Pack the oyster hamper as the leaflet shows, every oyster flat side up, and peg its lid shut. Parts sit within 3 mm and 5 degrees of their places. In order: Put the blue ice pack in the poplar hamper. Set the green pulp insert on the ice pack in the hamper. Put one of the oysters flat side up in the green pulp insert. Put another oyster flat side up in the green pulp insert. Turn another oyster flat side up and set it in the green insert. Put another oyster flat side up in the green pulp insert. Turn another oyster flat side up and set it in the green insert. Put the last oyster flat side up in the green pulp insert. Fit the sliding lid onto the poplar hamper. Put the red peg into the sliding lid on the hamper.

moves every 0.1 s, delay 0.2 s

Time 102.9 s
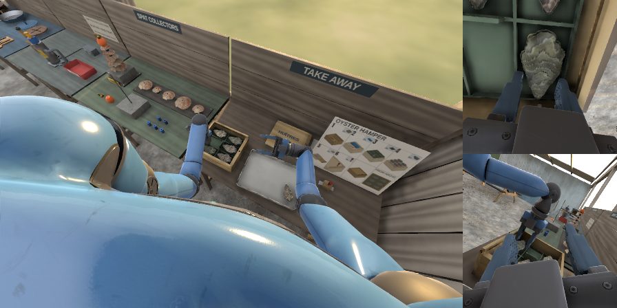C562 R536662351402488517521437575066e570639270 L462706369497600495443494418046e458648292

R550487507518514489500 L504474500
R558491503514513492500 L508481499499501500500
R561497497509512497500 L519489496498503500500
R562501493506511501500 L532493493498505501500
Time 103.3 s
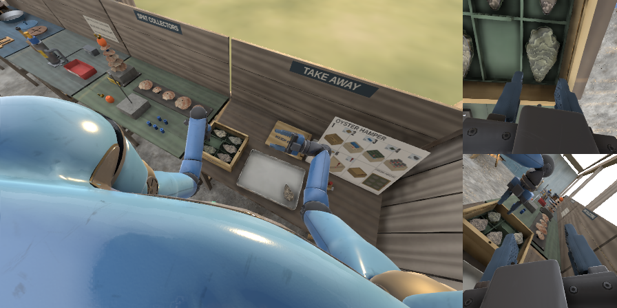C562 R554656354406498535521417551066e573642264 L463694370497600495443494418046e458648294

R561504490503510503500 L545498490497508501500
R558505489501509504500 L554502487497510501508
R551505490500508505500 L558505484497512501500
R543504491499507504500 L559505481497512500500
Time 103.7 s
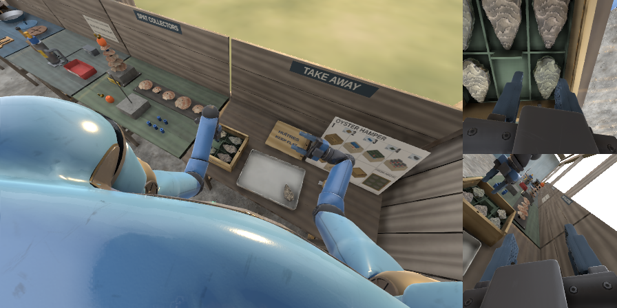C562 R581657351413494549529413541066e583640262 L479692366495600492435491424046e462648294

R530504493499505503500 L558505479496513500500
R518502496500503502500 L557505477496513500500
R509500499 L556506475496513501500
L554507472495513501500
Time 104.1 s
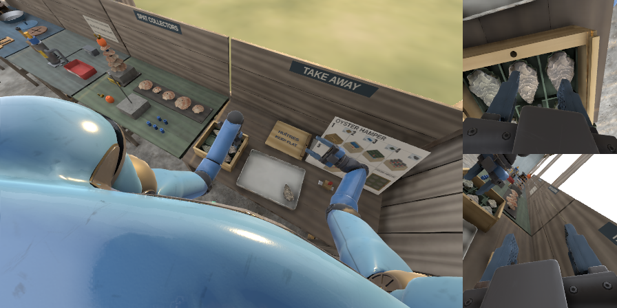C562 R598659347418489557537415538066e591637261 L504694357492599488422486439054e470647295

R500500500499500500500 L553508471496513501500
L553508469497513501500
L552507467498513499500
L552506466500512498500
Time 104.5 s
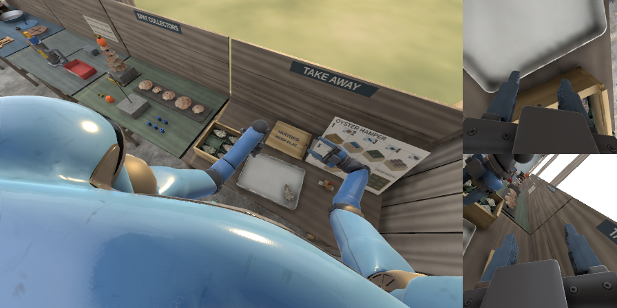C562 R599659347419489558538416538066e593635262 L528698345486598484412481457054e481644295

L551505466502511497500
L551504464502511496500
L550502463503511494500
L549501463505510493500
